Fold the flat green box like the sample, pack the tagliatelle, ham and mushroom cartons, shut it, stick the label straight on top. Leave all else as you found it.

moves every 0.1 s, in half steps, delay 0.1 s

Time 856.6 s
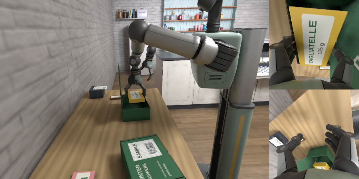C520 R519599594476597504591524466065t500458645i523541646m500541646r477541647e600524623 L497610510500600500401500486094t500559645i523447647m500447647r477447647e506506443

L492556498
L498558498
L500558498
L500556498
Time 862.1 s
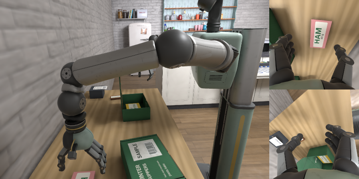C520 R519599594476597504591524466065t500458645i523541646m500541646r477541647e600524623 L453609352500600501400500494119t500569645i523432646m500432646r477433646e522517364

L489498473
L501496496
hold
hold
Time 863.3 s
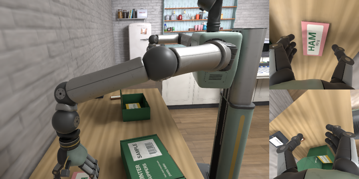C520 R519599594476597504591524466065t500458645i523541646m500541646r477541647e600523623 L449627358500600500400500495105t500563645i523440647m500440646r477440647e518528367

L501536504t500499500m500502500r500501500e494532511
L502526500t500501500m500501500
Lt500500501
Lt500499500
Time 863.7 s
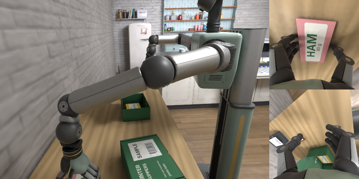C520 R519599594476597504591524466065t500458645i523541646m500541646r477541647e600524623 L449634359501600500400501495103t500562645i523441646m500441646r477442647e517532368

L502504498t500498500
hold
Lt500497500i500504500m500504500r500503500
L503502496t500495500i500506500m500506500r500505500
Lr500505500
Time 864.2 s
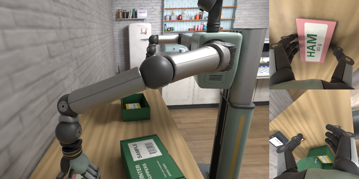C520 R519599594476597504591524466065t500458645i523541646m500541646r477541647e600524623 L449634359501600500400501495099t500560645i523443646m500443646r477443646e517532369

Li500507500m500506500r500506500
Lt500497500i500507501m500507501r500506501
Lt500497500i500507501r500506501
Lt500496500i500507501m500507501r500506501
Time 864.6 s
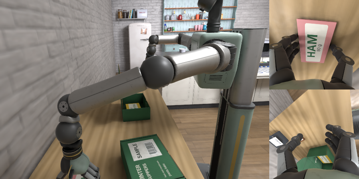C520 R519599594476597504591524466065t500458645i523541646m500541646r477541647e600524623 L449634358501600500400501495092t500557645i523446646m500447646r477447646e517532368

L500502498r500505500
Lt500496500i500506500r500505500
Lt500496500m500505500r500505500
L498494498t500496500i500506500r500505500
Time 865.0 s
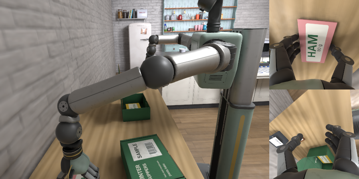C520 R519599594476597504591524466065t500458645i523541646m500541646r477541647e600524623 L449634358501600500400501495086t500554645i523450646m500449647r477451647e517532369

L500478500t500499500i500506500m500505500r500505500
L502452502t500501500i500500501m500505500r500499500
L502424500t500496500i500501500m500501500r500501500
L504406501t500490500i500503500m500502500r500503500
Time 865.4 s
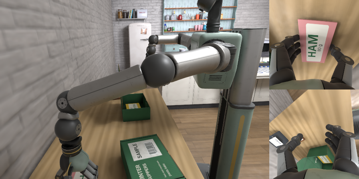C520 R518599594476597504591524466065t500458645i523541646m500541646r477541647e600524623 L449627358500600500400500495082t500554645i523453647m500454647r477453647e519527366

L504400501t500485500i500507500m500504500r500506500
L510410512t500487500m500506500
L528442542t500487500i500509500m500508500r500507500
L547474571i500510500m500509500r500504500
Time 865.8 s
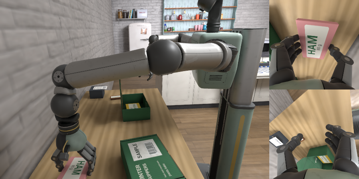C520 R519599594476597504591524466065t500458645i523541646m500541646r477541647e600524623 L450607361500600500400500495080t500550645i523453647m500453647r477457647e523519362

L556490587500498500500r500502500e530482473
L557496591r500502500e522480484
L559498595500498498500
L559500593
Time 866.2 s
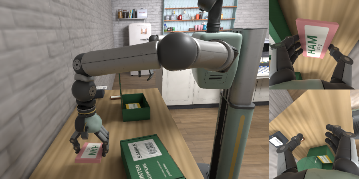C520 R519599594476597504591524466065t500458645i523541646m500541646r477541647e600524623 L462606380499600499400499494079t500550645i523454647m500453647r477460647e530516356

L559500593502498498500e502484502
L559498591
L559496591500498500500
L559500593
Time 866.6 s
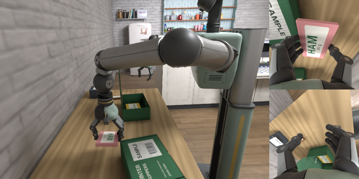C520 R519599594476597504591524466065t500458645i523541646m500541646r477541647e600524623 L476606403499600499400499492079t500550645i523454647m500453647r477460647e529514357

L557500591502498498500
L557498591502498498500e471488535
L557498591500498498500e467468544
L559498591e466464550
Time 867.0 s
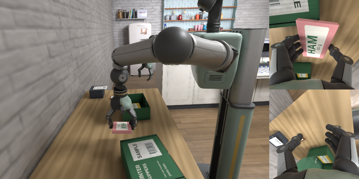C520 R519599594476597504591524466065t500458645i523541646m500541646r477541647e600524623 L486606421499600500400499491079t500550645i523454647m500453647r477460647e523510364

L559498591500498500500e462478556
L559500591e459486561
L556498589500498498500
L558498589
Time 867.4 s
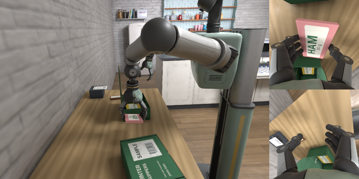C520 R519599594476597504591524466065t500458645i523541646m500541646r477541647e600524623 L499606442499600499401499489079t500550645i523454647m500453647r477460647e515506378

L558498589502498500500
L557498591502498500500
L556498589500498500500e469492596
L552500588500498498500e476492601
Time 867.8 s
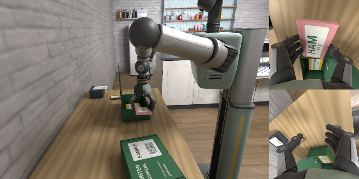C520 R519599594476597504591524466065t500458645i523541646m500541646r477541647e600524623 L511606463499600500401499488079t500550645i523454647m500453647r477460647e507505398

L541498590e482496600
L517498589502498500500e488502593
L481498588e493502584
L452498588
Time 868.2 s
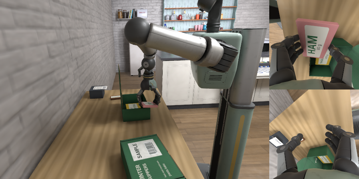C520 R519599594476597504591524466065t500458645i523541646m500541646r477541647e600524623 L517606483500600500401500486079t500550645i523454647m500453647r477460647e504504419

L440498588
L440498586
L440498588
L449498573
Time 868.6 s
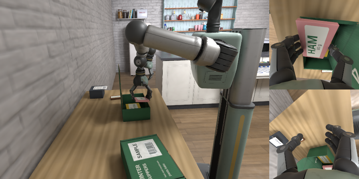C520 R519599594476597504591524466065t500458645i523541646m500541646r477541647e600524623 L504606503500600500401500486079t500550645i523454647m500453647r477460647e505506437

L474496538502498502500
L495496507
hold
hold
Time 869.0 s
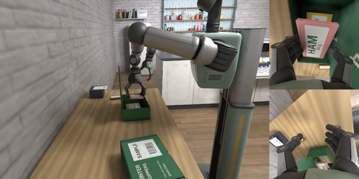C520 R519599594476597504591524466065t500458645i523541646m500541646r477541647e600524623 L499606511500600500401500486079t500550645i523454647m500453647r477460647e506507441

hold
L491518496514502501500
L483538495526502503500
L485550491526500503500
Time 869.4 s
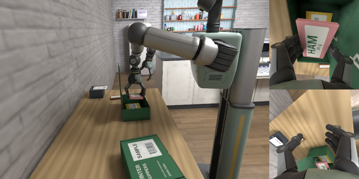C520 R519599595476597504591524466065t500458645i523541646m500541646r477541647e600524623 L497609511499600507401500486079t500550645i523454647m500453647r477460647e503511434

L495556493522500502500e485544454
L501554496518500504500e490540469
L500546498514500503500
L502536498508500502500
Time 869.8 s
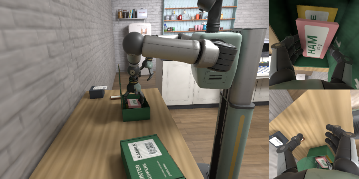C520 R519599594476597504591524466065t500458645i523541646m500541646r477541647e600524623 L495621510497598521401500486079t500550645i523454647m500453647r477460647e500519426

L503526496
L501512496
hold
hold
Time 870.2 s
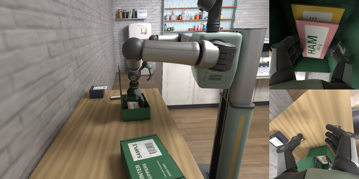C520 R519599594476597504591524466065t500458645i523541646m500541646r477541647e600524623 L495625510496597524401500486079t500550645i523454647m500453647r477460646e500522426

R455508479495528495500t500498500i500502500m500502500r500502500 Lt500491500i500507500m500506500r500501500
R410516462492554490500t500495500i500505500m500505500r500505500e362450468 Lt500497500i500502500m500502500
R389520452491562486500t500492500i500508500m500508500r500508500e341438448 Lt500501500i500499500m500499500r500499500
R392516456490564488500t500489500i500510500m500511500r500511500e358454437
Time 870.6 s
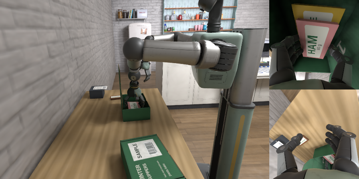C520 R506602589483598505580517443070t500455645i523543646m500543646r477543647e577515617 L495625510497597524401500486080t500551645i523453647m500453647r477460646e500522425

R398518457490566488500t500490500i500509500m500509500r500509500e367480429 L503502496t500501500i500499500m500499500r500499500
R398520457490566488500m500506500r500506500e370492415 L504496499498500502500t500501500r500498500
R398518457490564490500e382500407 L504470499490500500500t500503500i500497500m500497500r500496500
R402516458492560490500e396514406 L506438499482500498500t500507500i500494500m500494500r500489501
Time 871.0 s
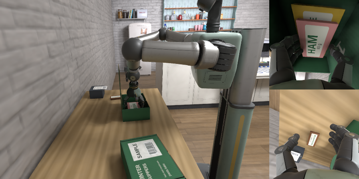C520 R483607580496600503544504410090t500446645i523553647m500553647r477553647e549512599 L495625510497597523401500486083t500552645i523452647m500451647r477459646e500520427

R444508475495536495500e437516439 L514414503470500496500t500508500i500491500m500491500r500485501
R484500491 L525410499464500495500t500505500i500494500m500494500
L537436467474500499500t500502500
R504496501 L543472427i500499500
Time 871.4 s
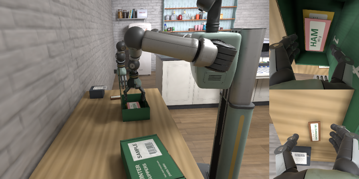C520 R473609576500600500523500403091t500445645i523553646m500553647r477553647e541514592 L500607508499600501401499486097t500559645i523444647m500444647r477444647e505507437

L538492400498500502500
L536498391500502502500e496488409
L537500395e500492408
L536498399500502502500e505494405
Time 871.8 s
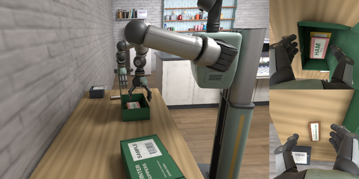C520 R472608575500600500523500403091t500445645i523553646m500553647r477553647e541514591 L508606485498600500401498487097t500558645i523443647m500444647r477443647e504504418

L512494396501502504500e514492399
L484492397501504506500
L468492396501504506500
L464492393500504508500
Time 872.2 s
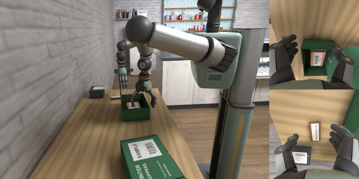C520 R472608576500600500523500403091t500445645i523553646m500553647r477553647e541514592 L506604463493600501401493490097t500559645i523443647m500444647r477443647e508503394

L466490395500504508500
L468490396498504508500e551506398
L467488398500506508500e559510406
L465488399500506508500e566516403
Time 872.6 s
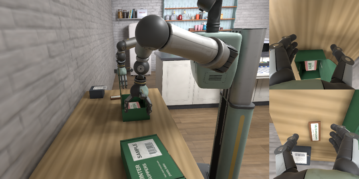C520 R472608575500600500523500403091t500445645i523553646m500553647r477553647e541514592 L499603442488599502401488493097t500559645i523443647m500444647r477443647e520505370

L463490397500504508500
L465490399500504508500
L465490397500504510500
L465490397500504510500
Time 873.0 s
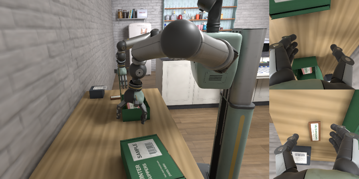C520 R472608575500600500523500403091t500445645i523553646m500553647r477553647e541514592 L490600417481598504402481497097t500559645i523443647m500444647r477443647e537513351

L465490397500504510500
L467490408500504508500
L481494441
L495496483
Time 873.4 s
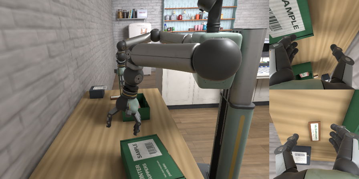C520 R472608575500600500523500403091t500445645i523553646m500553647r477553647e541514591 L484599398477597505403477499097t500559645i523443647m500444647r477443647e551521342

L500496502498500502500
hold
R504498501
hold
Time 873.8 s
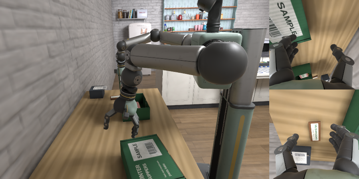C520 R472609575500600500523500403091t500445645i523553646m500553647r477553647e541514592 L483599397476597504403476499097t500559645i523443647m500444647r477443647e550521342

L504498503
hold
hold
hold
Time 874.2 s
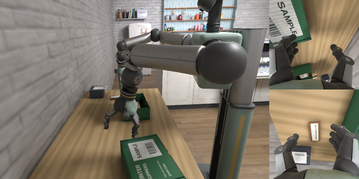C520 R472608575500600500523500403091t500445645i523553646m500553647r477553647e541514592 L483599398476597504403476499097t500559645i523443647m500444647r477443647e550521342

R478530496t500506500i500496500m500497500r500497500
R455562489500502500500t500507500i500495500m500495500r500495500
R453574489i500495500
R461568490t500503500i500495500m500495500r500495500
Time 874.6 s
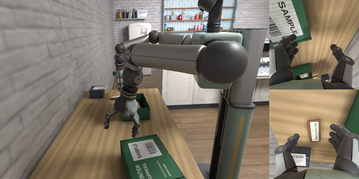C520 R466617574500600500522500403084t500449645i523550646m500550647r477550647e534522583 L484599398476597504403476499097t500559645i523443647m500444647r477443647e550521342

R478560496i500495500m500495500r500495500
R492550498
R500538502t500502500m500497500r500497500
R502530500t500503500
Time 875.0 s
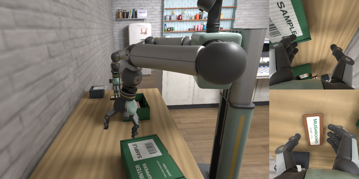C520 R461631573500600500522500402077t500451645i523545646m500545647r477545647e530530578 L483599398476597504403476499097t500559645i523443647m500444647r477443647e550521342

R502516500t500499500
Rt500507500i500495500m500496500r500496500
Rt500516499i500491500m500491500r500491500
Rt500522497i500488499m500488499r500488499
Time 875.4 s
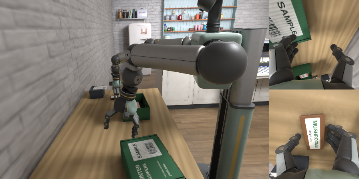C520 R461633572500600500522500403072t500454645i523543646m500543647r477544647e530531577 L483599397476597504403476499097t500559645i523443647m500444647r477443647e550521342

R504500503t500499500i500499500m500499500r500499500
Rt500495500i500500501m500500501r500500501
R506500501t500503500i500498500m500498500r500498500
R506500501t500511499i500495500m500495500r500495500
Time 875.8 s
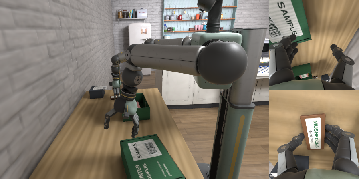C520 R461633573500600500522500402060t500460645i523538647m500538647r477538647e530531578 L483599398476597504403476499097t500559645i523443647m500444647r477443647e550521342

Rt500515498i500494499m500494499r500494499
Rm500494499r500494499
Ri500493499m500493499r500493499
Ri500492499m500493499r500492499
Rr500493499
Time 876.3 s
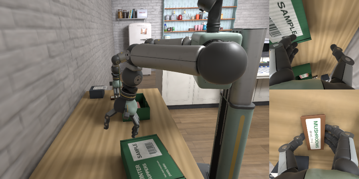C520 R462633573500600500522500402052t500466644i523535646m500535646r477535646e530531578 L483599397476597504403476499097t500559645i523443647m500444647r477443647e550521342

hold
R502496500
R502480500
R500458500
R502432500
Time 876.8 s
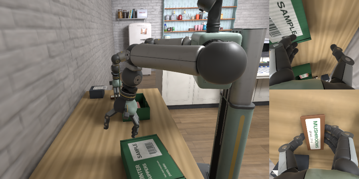C520 R461627573500600500522500402052t500466644i523535646m500535646r477535646e531528579 L483599398476597504403476499097t500559645i523443647m500444647r477443647e550521342

R504412499
R502400500e506442499
R508402502500498500500e508442500
R541434508500480500500e532450535
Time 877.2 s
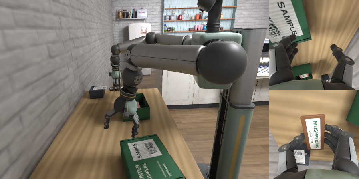C520 R462607573499600500525500403052t500466644i523535646m500535646r477535646e533516581 L483599397476597504403476499097t500559645i523443647m500444647r477443647e550521342

R578468516500460498500
R602490522500450498500
R608496521498446500500
R608498519498444500500
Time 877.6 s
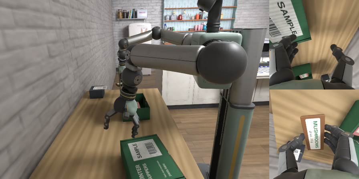C520 R481604577499600500555500417052t500466644i523535646m500535646r477535646e549509598 L483599398476597504403476499097t500559645i523443647m500444647r477443647e550521342

R606500513500444498500
R580500485500448498500
R552500453500454498500e513488505
R524498419500460498500 Le498492502
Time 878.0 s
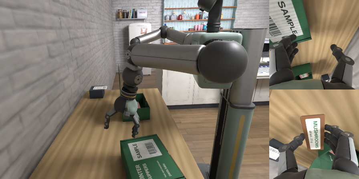C520 R500605571500600500585500448052t500466644i523535646m500535646r477535646e560508607 L484599398476597504403476499097t500559645i523443647m500444647r477443647e550521342

R507498395500462498500
R499498390500464500500
R501500390500464500500
R501498390498466500500
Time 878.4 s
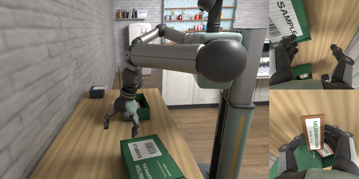C520 R500605547500600501597500474052t500466644i523535646m500535646r477535646e550505597 L483599398476597504403476499097t500559645i523443647m500444647r477443647e550520342

R501498390498466500500e445488436
R501500390500464500500
R501498392500464500500
R501498390498464500500
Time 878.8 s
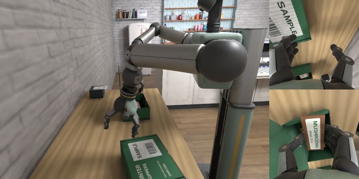C520 R500605526500600501600500498052t500466644i523535646m500535646r477535646e538503582 L483599397476597504403476499097t500559645i523443647m500444647r477443647e550520342

R502498398498466500500
R504500440500480500500
R502498482
R502498502498500502500
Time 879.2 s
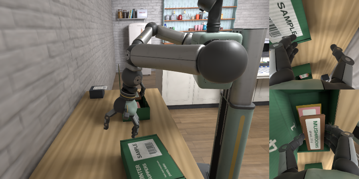C520 R500605511501600501599499514052t500466644i523535646m500535646r477535646e532503571 L483599397476597504403476499097t500559645i523443647m500444647r477443647e550520342

hold
R502504502
R490526498e489514486
R479550494e480526476
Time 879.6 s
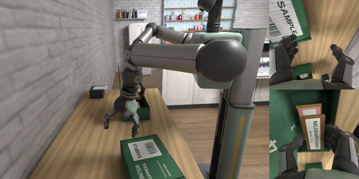C520 R499607511500600500599500514052t500466644i523535646m500535646r477535646e531504570 L483599398476597504403476499097t500559645i523443647m500444647r477443647e550520342

R482564496
R494568501
R500554502
R502534502
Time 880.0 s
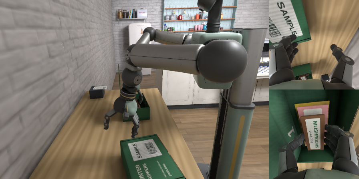C520 R496621510500600500599500514052t500465644i523535646m500535646r477535646e527513567 L483599397476597504403476499097t500559645i523443647m500444647r477443647e550520342

R502516500
hold
hold
R502500502t500508499i500496500m500496500r500496500
R502498502t500503500i500499500m500499500r500499500
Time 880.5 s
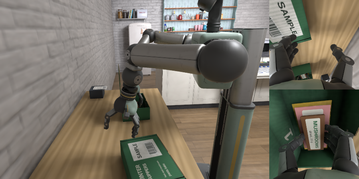C520 R496623510500600500599500514053t500465645i523535646m500535646r477535646e527514567 L483599397476597504403476499097t500559645i523443647m500444647r477443647e550520342

Rt500499500i500501500m500501500r500501500
R504494503
R504468501t500499500i500501500m500501500r500501500
R506438501i500501500m500501500r500501500
R518418504t500497500i500503500m500503500r500503500
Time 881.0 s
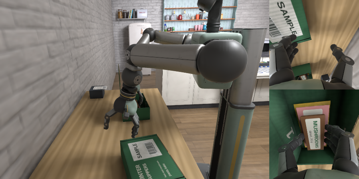C520 R496616510500600500599500514056t500463645i523537646m500537646r477537646e529510568 L483599397476597504403476499097t500559645i523443647m500444647r477443647e550520342

R528416503t500492500i500506500m500506500r500506500
R522444504t500491500i500506500m500506500r500506500e515464505
R508482502t500494500i500504500m500504500r500504500
Rr500501500
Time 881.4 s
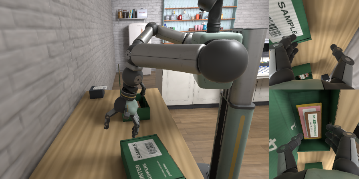C520 R500604511500600500599500514069t500456645i523542646m500542646r477543646e532502571 L484599397476597504403476499097t500559645i523443647m500444647r477443647e550520342

hold
R504500503
hold
B498498502
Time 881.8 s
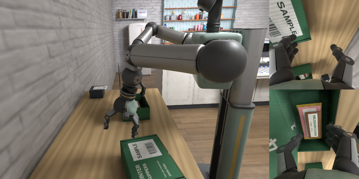C520 R500605511500600500599500514070t500455645i523543646m500543646r477543646e532502571 L483599397476597504403476499097t500559645i523443647m500444647r477443647e550520342

B494491507
B487480515
B481470523
B475461529
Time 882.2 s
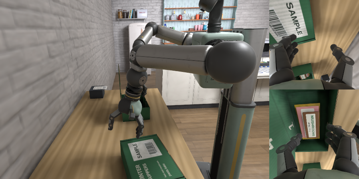C520 R506605513500600500598500519070t500455645i523543646m500543646r477543646e535502575 L495599399476597503403476494097t500559645i523443647m500444647r477443647e562520346

B471454534
B468449538
B467447540
B467448540
